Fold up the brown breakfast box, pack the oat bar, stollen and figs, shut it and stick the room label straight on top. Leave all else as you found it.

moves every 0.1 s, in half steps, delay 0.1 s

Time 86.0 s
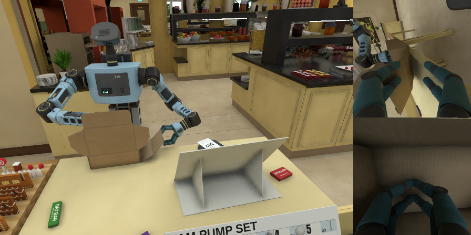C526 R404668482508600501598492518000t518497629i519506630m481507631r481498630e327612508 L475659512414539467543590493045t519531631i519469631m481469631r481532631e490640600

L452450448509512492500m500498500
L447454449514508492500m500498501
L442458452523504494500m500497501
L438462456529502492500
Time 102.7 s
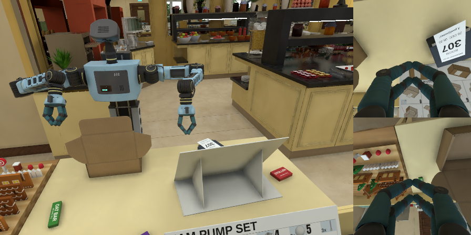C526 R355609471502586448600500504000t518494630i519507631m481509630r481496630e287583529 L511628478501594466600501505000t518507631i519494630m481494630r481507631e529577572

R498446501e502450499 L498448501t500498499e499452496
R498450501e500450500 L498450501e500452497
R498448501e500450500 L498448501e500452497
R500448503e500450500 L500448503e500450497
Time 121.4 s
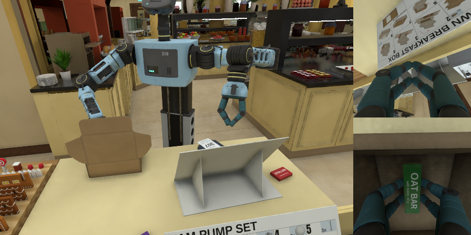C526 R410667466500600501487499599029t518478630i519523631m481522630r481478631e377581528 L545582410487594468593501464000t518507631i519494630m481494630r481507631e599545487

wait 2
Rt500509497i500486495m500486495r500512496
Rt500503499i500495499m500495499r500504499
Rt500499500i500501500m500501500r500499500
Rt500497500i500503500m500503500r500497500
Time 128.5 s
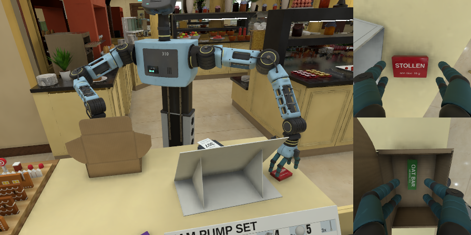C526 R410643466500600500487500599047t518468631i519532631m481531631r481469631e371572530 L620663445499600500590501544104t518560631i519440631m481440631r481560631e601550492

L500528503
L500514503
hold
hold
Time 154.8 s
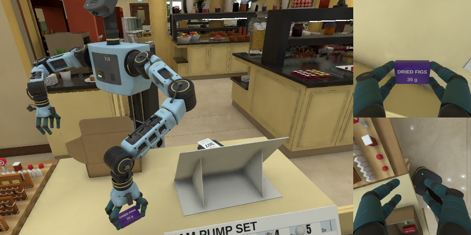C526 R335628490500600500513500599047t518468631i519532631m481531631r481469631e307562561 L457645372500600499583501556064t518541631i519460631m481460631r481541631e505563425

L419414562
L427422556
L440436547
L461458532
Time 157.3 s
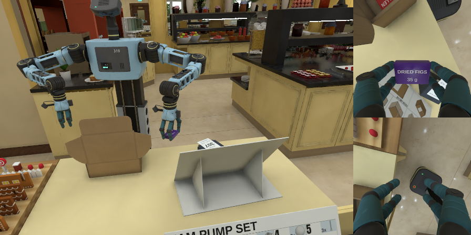C526 R347628508500600500461500592047t518468631i519532631m481531631r481469631e288562554 L492627470500600499543501590064t518541631i519460631m481460631r481541631e527559536

hold
hold
hold
hold
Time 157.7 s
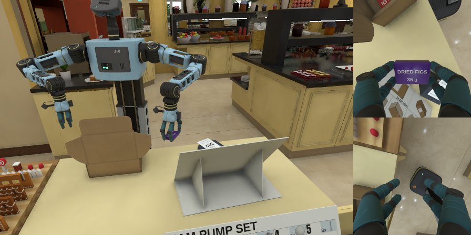C526 R348628507500600500461500592047t518468631i519532631m481531631r481469631e288562554 L492627469500600500543500590064t518541631i519460631m481460631r481541631e527559536

hold
hold
hold
hold
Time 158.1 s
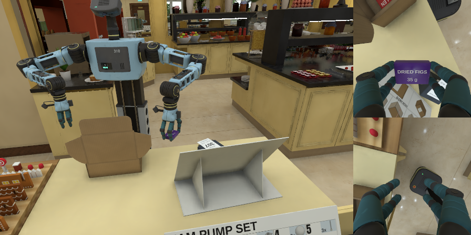C526 R348628507500600500461500592047t518468631i519532631m481531631r481469631e288562554 L492627469500600500543500590064t518541631i519460631m481460631r481541631e527559536

hold
L472502519500512500500
L442506536500524500500
L410510538500534500500
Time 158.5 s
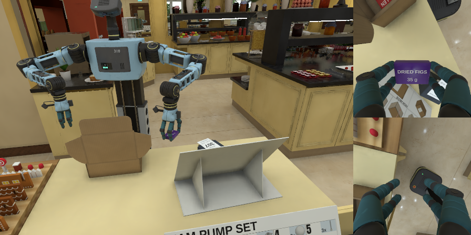C526 R348628507500600500461500592047t518468631i519532631m481531631r481469631e288562554 L491627470500600500544500590064t518541631i519460631m481460631r481541631e527559537

L391512532500540500500
L378516521500544500500
L373516513500546500500
L370516510500546500500
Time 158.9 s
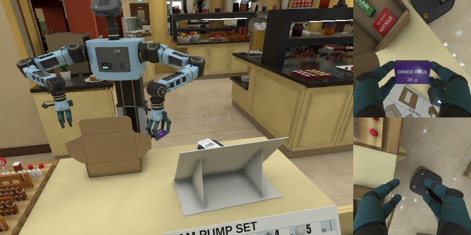C526 R348628507500600500461500592047t518468631i519532631m481531631r481469631e288562554 L474629475500600500563500578064t518541631i519460631m481460631r481541631e524563532

L370516510500544500500e433534435
L370516510501544502500e427530437
L372516509500544500500e421528438
L371516507498546501500e413528441
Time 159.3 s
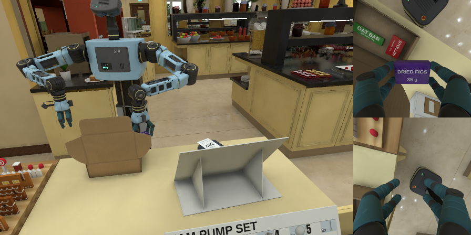C526 R348628507500600500461500592047t518468631i519532631m481531631r481469631e288562554 L452633476500600500581500559064t518541631i519460631m481460631r481541631e513569521

L371518507498546501500
L371518507500546503500
L374518508500544500500
L386522508498540501500
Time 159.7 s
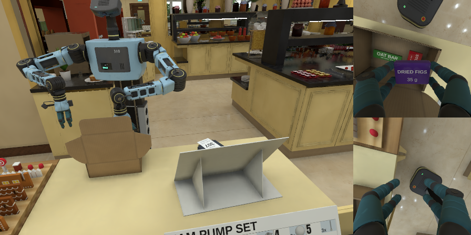C526 R348628507500600500461500592047t518468631i519532631m481531631r481469631e288562554 L430636477500600500594500535064t518540631i519460631m481460631r481541631e498574512

L402522507498534501500
L439516506498522501500
L471508503
hold
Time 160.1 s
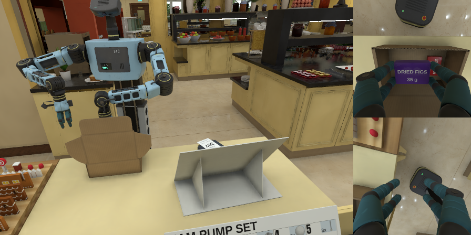C526 R347628507500600500461500592047t518468631i519532631m481531631r481469631e288562554 L413640478501600500599499515064t518540631i519460631m481460631r481541631e483577507

hold
hold
hold
hold
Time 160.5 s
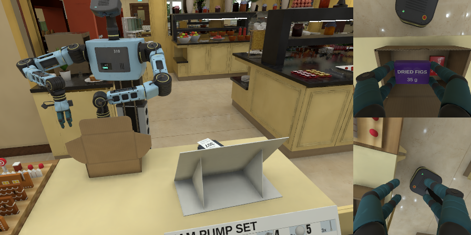C526 R348628507500600500461500592047t518468631i519532631m481531631r481469631e288562554 L412640478500600500599500513064t518540631i519460631m481460631r481541631e482577507

hold
L504498502
hold
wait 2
L501530502
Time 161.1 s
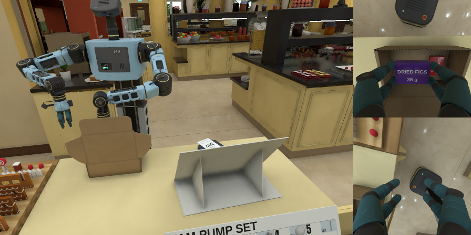C526 R348628507500600500461500592047t518468631i519532631m481531631r481469631e288562554 L412640478500600500599500513064t518540631i519460631m481460631r481541631e482577507

L501564502
L502596503
L502608503e479534515
L502598503
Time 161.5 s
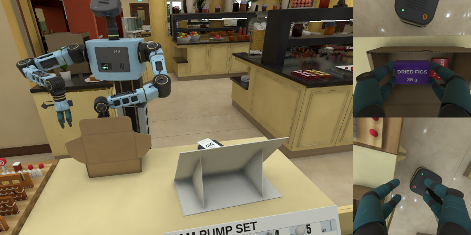C526 R347628507500600500461500592047t518468631i519532631m481531631r481469631e288562554 L412649478501600500599499513064t518540631i519460631m481460631r481541631e481580509

L501580504
L502562503
L502548503
L502530503
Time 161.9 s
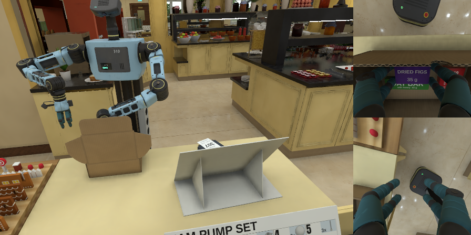C526 R347628507500600500461500592047t518468631i519532631m481531631r481469631e288562554 L412664478501600500599499513064t518541631i519460631m481460631r481541631e477585511

hold
hold
hold
hold
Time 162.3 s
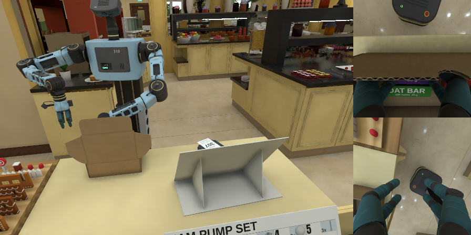C526 R347628507500600500461500592047t518468631i519532631m481531631r481469631e288562554 L412668478500600500599500513064t518541631i519460631m481460631r481541631e476587512

Lt500493500i500511499m500510499r500491499
Lt500499500i500499500m500499500r500499500
Lt500502500i500498500m500498500r500502500
Lt500504500i500496500m500496500r500504500
Lt500509500i500492500m500492500r500509500
Lm500492500
Lt500504500i500495500m500495500r500504500
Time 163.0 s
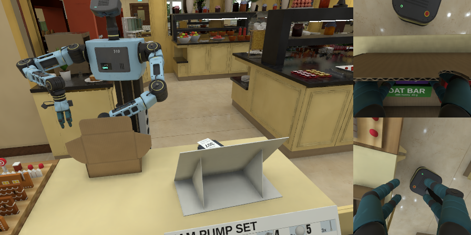C526 R347628507500600500461500592047t518468631i519532631m481531631r481469631e288562554 L412668478500600500599500513074t518546631i519455631m481455631r481545631e476587512

hold
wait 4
L503486500
L503462500
L501430502
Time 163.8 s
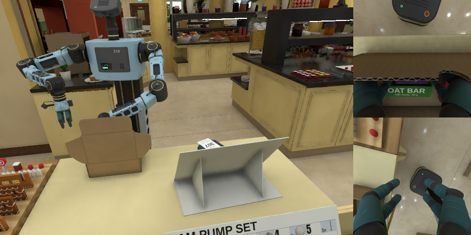C526 R347628507500600500461500592047t518468631i519532631m481531631r481469631e288562554 L412667478501600500599500513083t518550631i519451631m481451631r481550631e476586512

L501400502
L501388502
L501394502
L501418502e511466485
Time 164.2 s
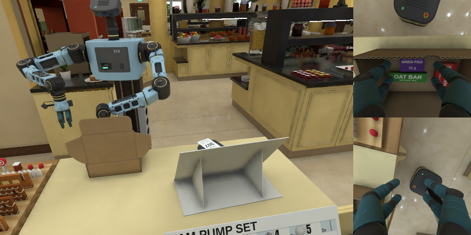C526 R347628507500600500461500592047t518468631i519532631m481531631r481469631e288562554 L412653478500600499599500513083t518550631i519450631m481451631r481550631e480582509

L503452500
hold
hold
hold
